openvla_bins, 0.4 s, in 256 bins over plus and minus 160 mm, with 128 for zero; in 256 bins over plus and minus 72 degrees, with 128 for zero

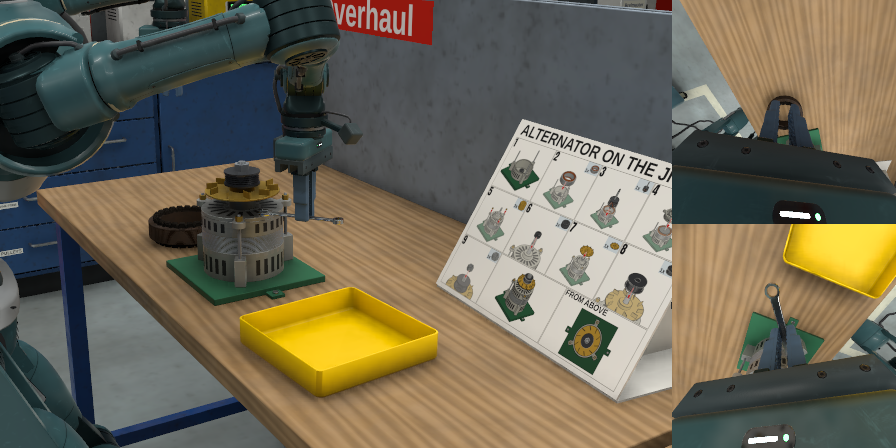R -48 -19 1356, -1 95 31, -38 28 -88, 9. L -318 -261 1723, -1 95 30, 100 1 3, 14. Base. Camera 547, 1 -95 -31

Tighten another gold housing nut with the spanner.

118 130 131 128 119 126 0 128 128 128 128 128 128 32 128 128 128
